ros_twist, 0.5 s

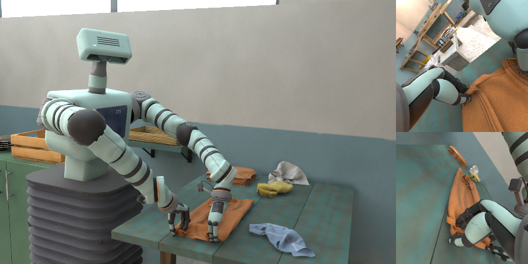R 442 -95 816, 4 12 -99, 34 93 13, 22, tips 12 10 104, 18 48 106, 4 41 106. L 562 -104 814, -2 10 -99, -21 97 11, 1, tips 12 -30 106, 18 -45 106, 4 -43 107. Base. Camera 944 -1110 1324, -40 90 -16, 91 41 3

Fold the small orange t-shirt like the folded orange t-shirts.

right_twist: {linear: {x: 0.000, y: 0.000, z: 0.000}, angular: {x: 0.00, y: 0.00, z: 0.00}}
right_gripper: {position: 0.000}
right_thumb: {thumb_x: 0.002, thumb_y: 0.020, thumb_z: -0.002}
right_index: {index_x: -0.002, index_y: -0.021, index_z: -0.003}
right_middle: {middle_x: 0.000, middle_y: -0.006, middle_z: -0.001}
left_twist: {linear: {x: 0.000, y: 0.000, z: 0.000}, angular: {x: 0.00, y: 0.00, z: 0.00}}
left_gripper: {position: 0.000}
left_thumb: {thumb_x: 0.012, thumb_y: -0.082, thumb_z: -0.050}
left_index: {index_x: -0.007, index_y: 0.053, index_z: -0.033}
left_middle: {middle_x: 0.001, middle_y: 0.017, middle_z: -0.015}
cmd_vel: {linear: {x: 0.000, y: 0.000}, angular: {z: 0.000}}
